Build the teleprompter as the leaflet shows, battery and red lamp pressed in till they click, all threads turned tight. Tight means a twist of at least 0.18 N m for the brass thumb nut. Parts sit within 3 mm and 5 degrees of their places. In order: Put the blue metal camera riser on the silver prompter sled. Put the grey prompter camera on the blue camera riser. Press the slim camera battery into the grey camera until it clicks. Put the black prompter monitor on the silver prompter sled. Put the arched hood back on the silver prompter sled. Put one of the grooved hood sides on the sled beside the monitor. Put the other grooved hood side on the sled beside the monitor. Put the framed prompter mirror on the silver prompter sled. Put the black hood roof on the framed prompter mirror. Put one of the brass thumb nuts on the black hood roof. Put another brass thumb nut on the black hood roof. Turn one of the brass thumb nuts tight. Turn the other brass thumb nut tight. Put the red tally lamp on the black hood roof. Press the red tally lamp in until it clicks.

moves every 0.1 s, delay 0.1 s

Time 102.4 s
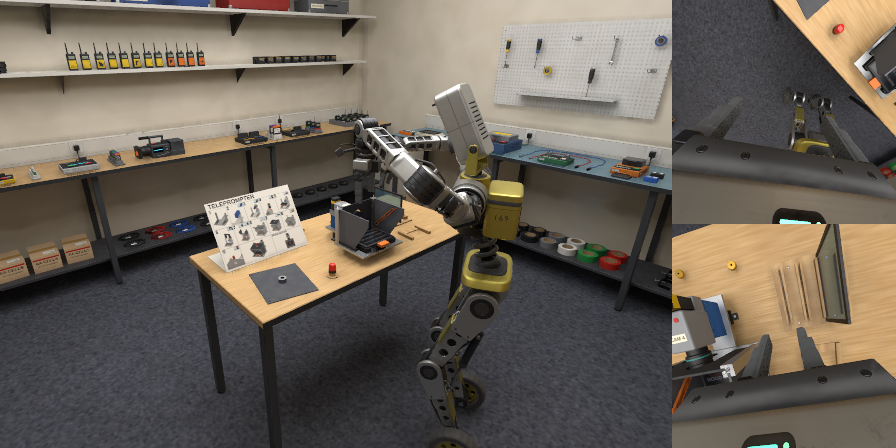C524 R553657743478594525576500565036e637606732 L518612567500600500538500592110e552584509

R505519563
R505524563502500499500
R505525561e487504500
R504520550
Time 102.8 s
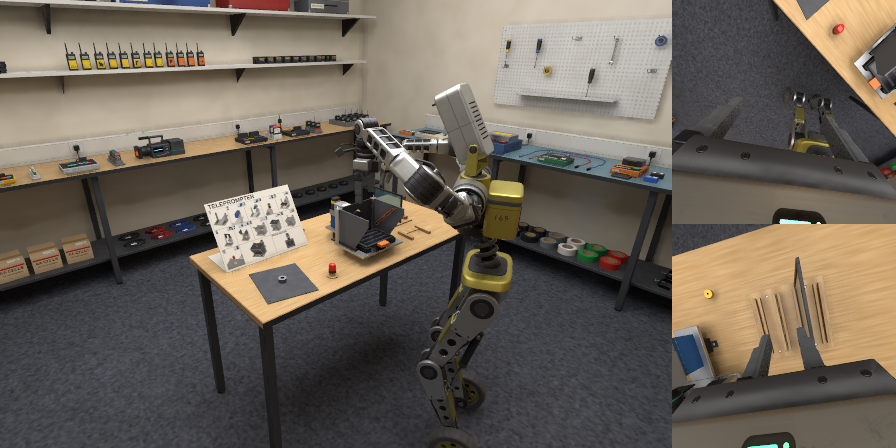C524 R556666771479594526577499564036e637610733 L518612567500600500538500592110e552584509

R502513535
R500507518
hold
R499500500
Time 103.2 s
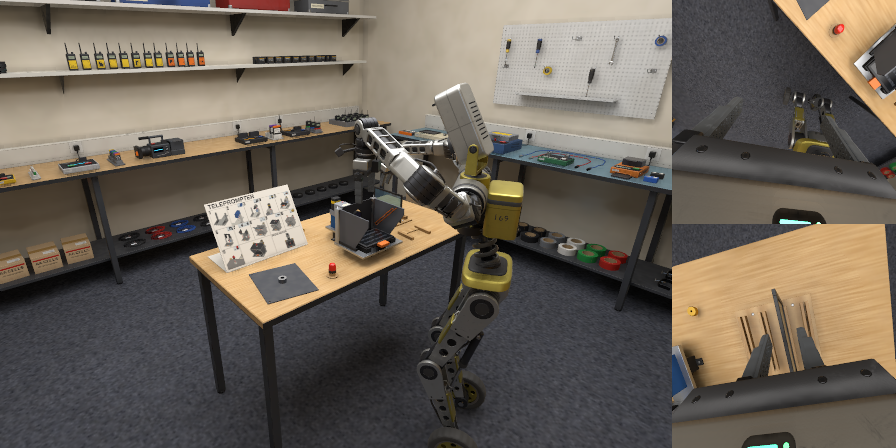C524 R558671784479594527577499564036e631612733 L518612567500600500538500592110e552584509

hold
hold
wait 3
R499509500
R498519501499500501500
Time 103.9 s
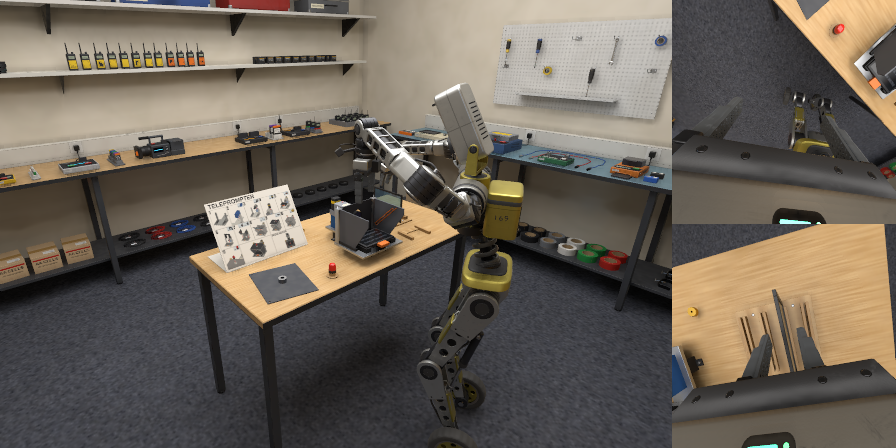C524 R558671784479594527577498564036e631612733 L518612567500600500538500592110e552584509

R497527502
R496530502
R497523501
R499512502500500501500
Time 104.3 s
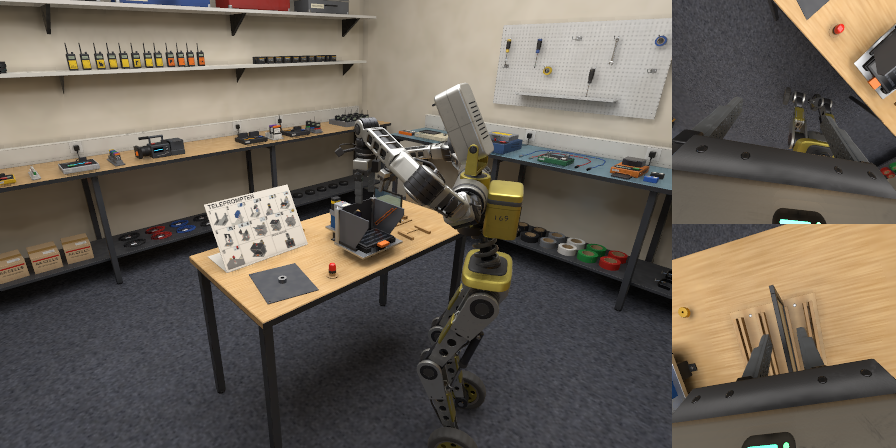C524 R556682784479594526577500564036e628615733 L518612567500600500538500592110e552584509

R499504501
hold
hold
R500500500500500500464
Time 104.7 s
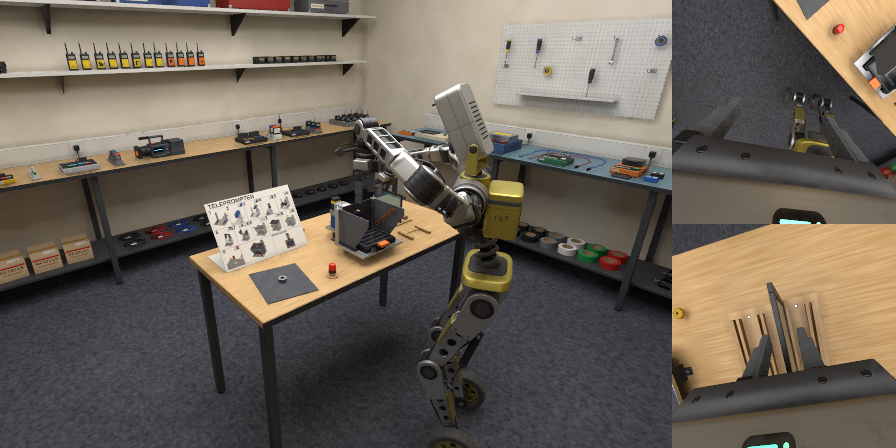C524 R556685785478594526577500564036e628617733 L518612567500600500538500592110e552584509

hold
hold
hold
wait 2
R500493500
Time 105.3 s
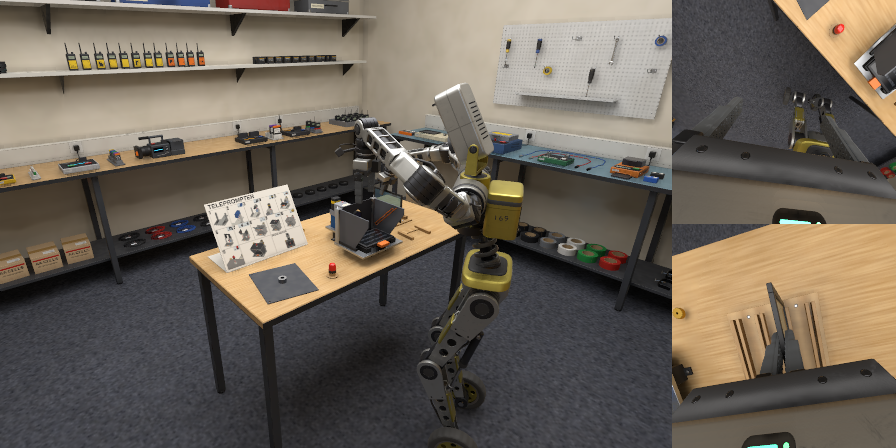C524 R556685785478594526577500564006e628617733 L518612567500600500538500592110e552584509

R500484499500499499500
R500472494502494498500
R501462486504488496500
R502456476508478493500
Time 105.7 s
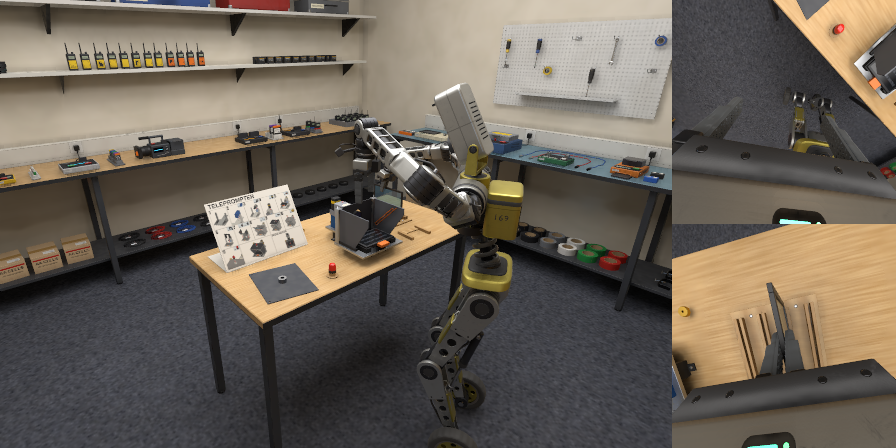C524 R556679784478594527574498567006e629615733 L518612567500600500538500592110e552584509

R503455467511469491500e522485499
R503454463512466489500
R503454462512465488500
R503454462512465487500
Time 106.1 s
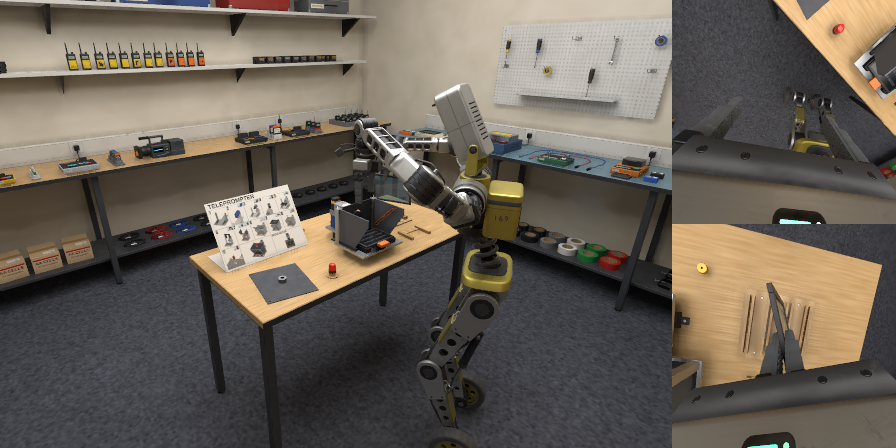C524 R557659771478592532540479589006e638609732 L518613567500600500538500592110e552584509

R503454463513466486500
R502453462513466485500
R502453462512466485500
R503454462512467484500e495476493
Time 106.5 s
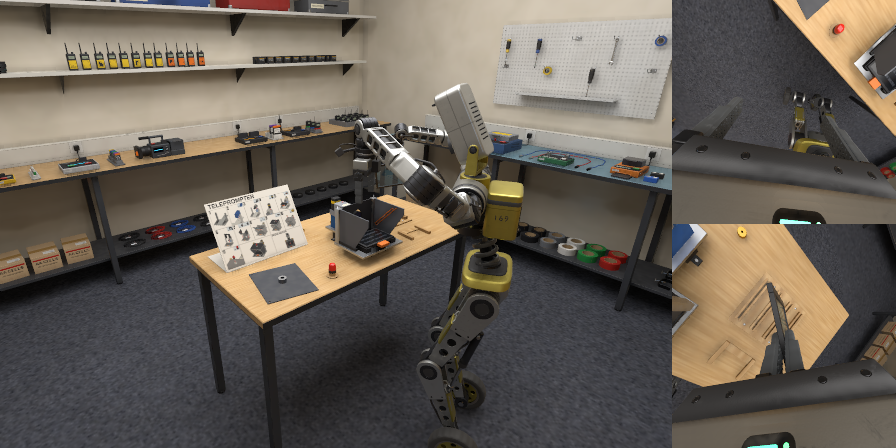C524 R558639755479590539486458590006e641604731 L518612567500600500538500592110e552584509

R502454462512467484500e493473491
R502453462513467483500e490472489
R502454462513467482500e489472488
R503458463512469482500e489473487
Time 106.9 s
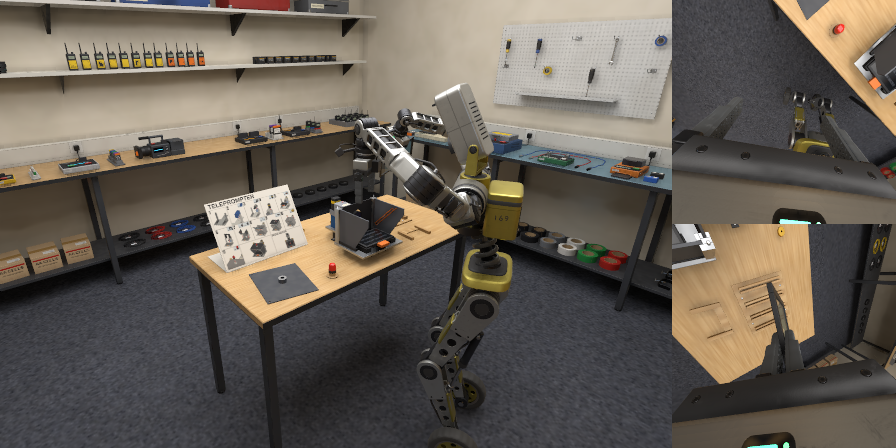C524 R559619738479587545436453561006e638593728 L518613567500600500538500592110e552584509

R503465465511470483500e490476486
R503475465511470482500e490479487
R502486464512470481500e490482488
R502498462512469480500e489485489
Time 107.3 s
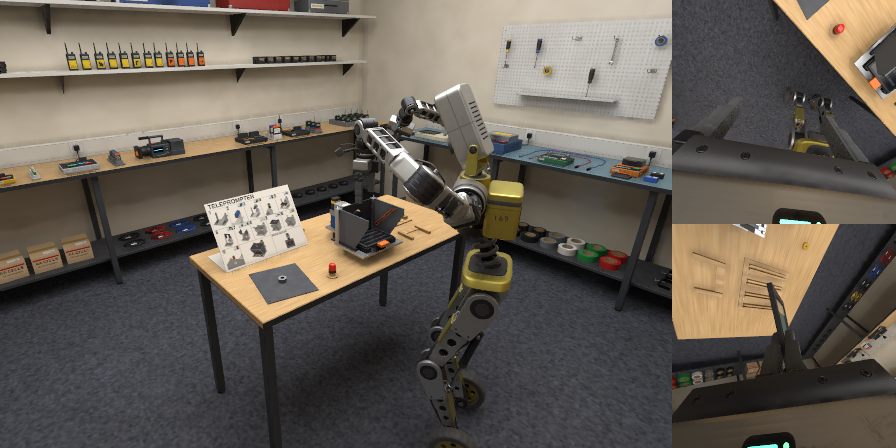C524 R560603722480584550406468516006e633582722 L518612567500600500538500592110e552584509

R503507461512468479500e488488490
R503516461513469478500e490484486
R503522461513470478500e489483484
R503524462512471477500e483486484
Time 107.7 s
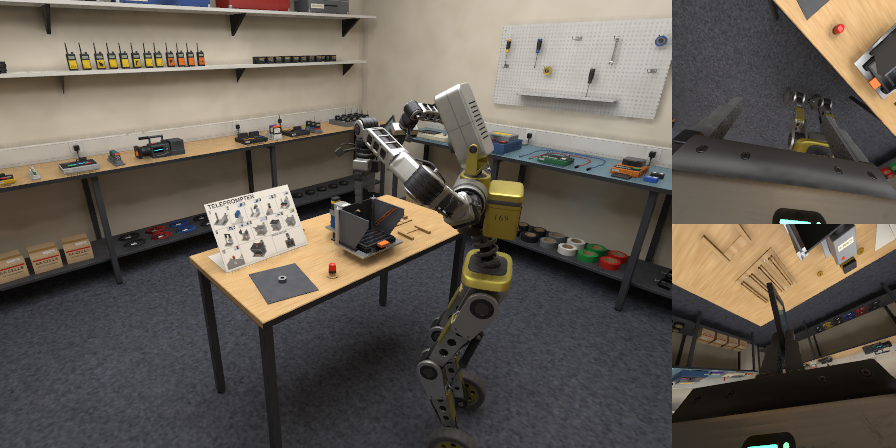C524 R561606706481580557406501466006e628576717 L518612567500600500538500592110e552584509

R503525463511471477500e478489484
R503525463511471477500e479484478
R503525462511472477500e477482472
R503524462511473476500e471487471
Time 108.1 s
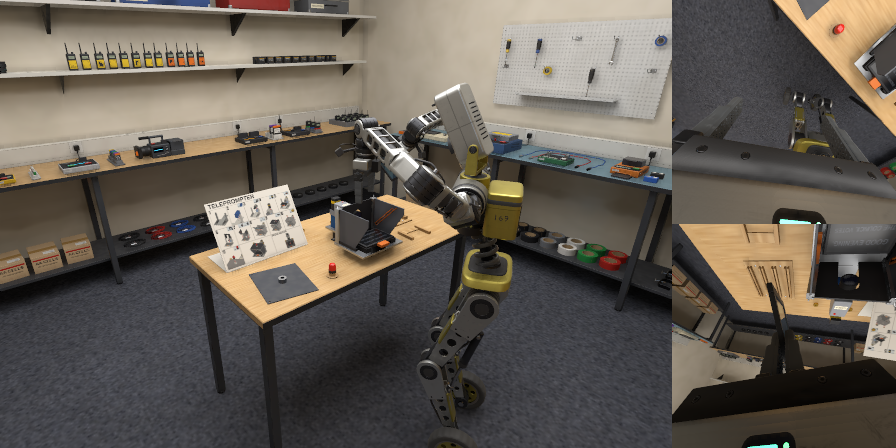C524 R562617689482576562437539433006e620569709 L518612567500600500538500592110e552584509

R503525462511473476500e470488466
R503525463511474475500e471488461
R503524463511474475500e467495460
R503525461511474474500e466500458
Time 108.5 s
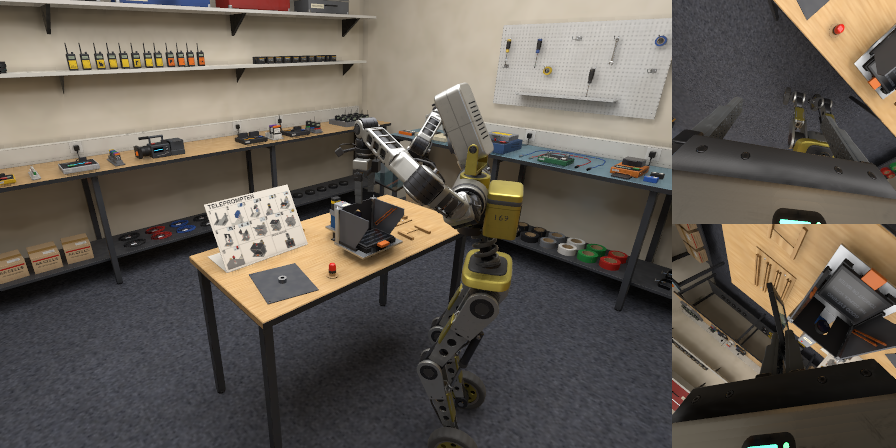C524 R564628672483572568487567426006e607563694 L518612567500600500538500592110e552584509

R503525463511475474500e471500453
R502519471509480479500e479502462
R502512481505487486500
R501506491502494493500
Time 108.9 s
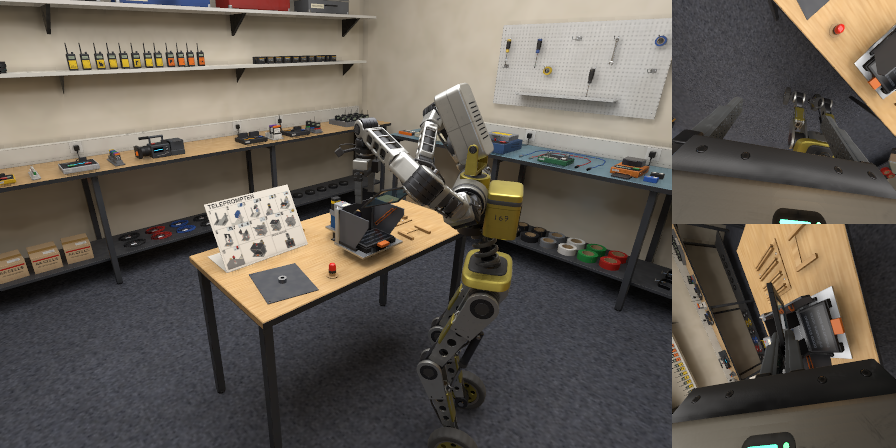C524 R565638657484567573538572442006e594564675 L518613567500600500538500592110e552584509

hold
hold
R500500500500500501500
hold
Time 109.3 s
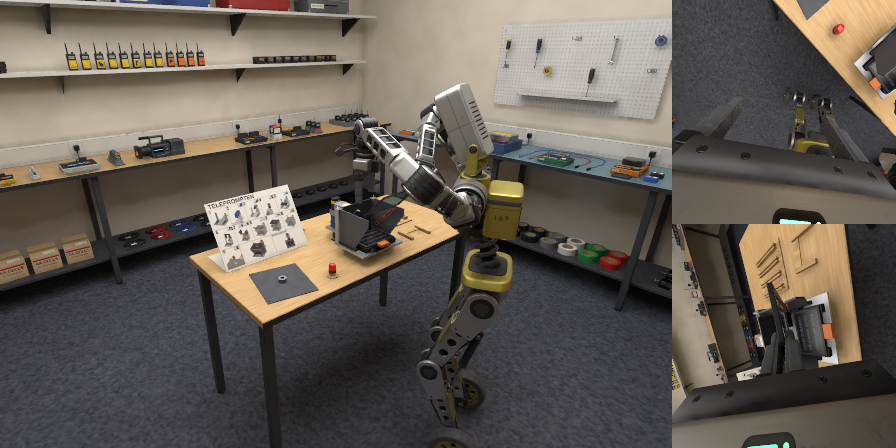C524 R565640655484567573546570446006e592565673 L518612567500600500538500592110e552584509

hold
R500499500
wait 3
R497504502
R495508505
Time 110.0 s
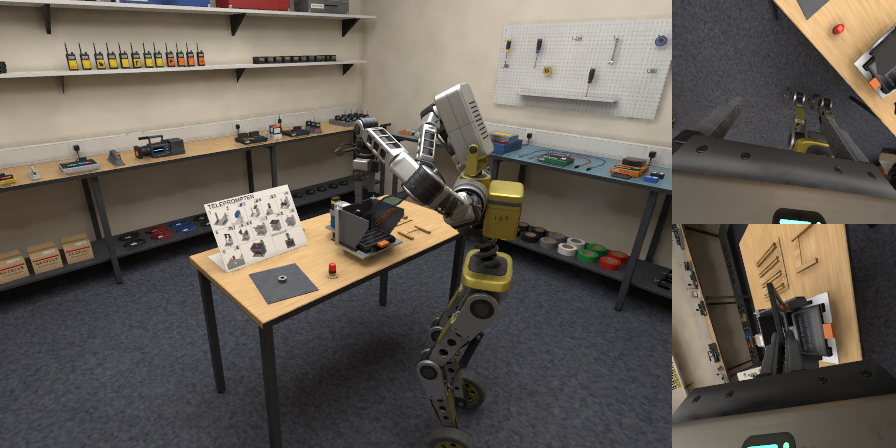C524 R565640655484566573546571446006e592565673 L518612567500600500538500592110e552584509

R494510507
R495508506
R497505503
hold
